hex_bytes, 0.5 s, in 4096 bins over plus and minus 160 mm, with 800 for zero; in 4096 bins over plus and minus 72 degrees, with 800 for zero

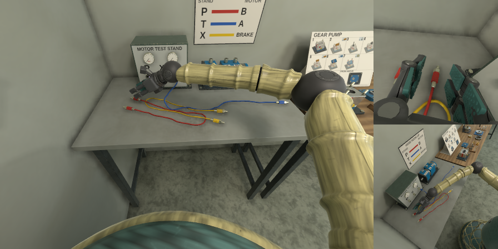R -241 398 655, -79 54 28, 33 0 94, 47. Camera 1323, 0 70 72, 100 0 0

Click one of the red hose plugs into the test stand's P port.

6F38679857BB80182EC44
